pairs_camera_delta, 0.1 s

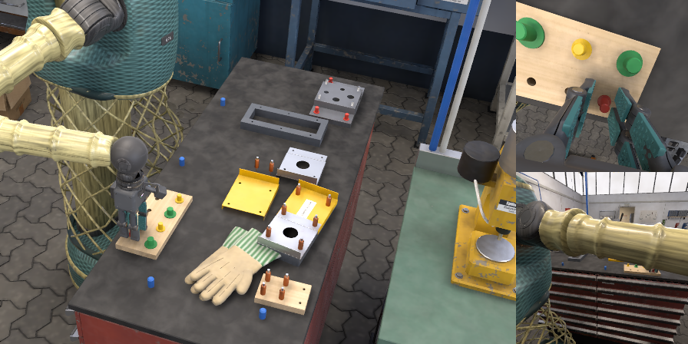R -314 140 1677, -7 78 62, -31 58 -75, 30. Base. Camera 1214, 7 -78 -62

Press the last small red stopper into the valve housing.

position x=+0 y=+0 z=+0 rotation rx=+0.0 ry=+0.1 rz=-0.1 | base forward=+0 left=+0 turn_left=+0.0
